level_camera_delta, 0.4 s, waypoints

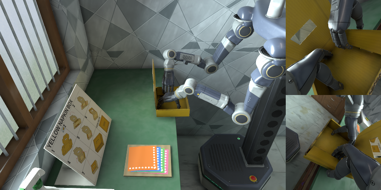R 128 893 1162, 0 99 10, -12 10 -99, 52, tips 15 13 124, 21 79 125, 4 81 126, -12 79 121, -27 81 109. L 111 915 1036, -2 100 5, 89 4 -46, 96, tips 15 12 122, 21 -106 124, 4 -107 126, -12 -107 121, -28 -104 102. Base. Camera 1730, -4 62 79, 100 6 0

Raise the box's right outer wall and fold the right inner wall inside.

R500502501500500499497t499501500i500500500m500498500r499500501l499500500 L504517499499500495492t502496501i500500501m500505502r500500500l500500500 B500500500
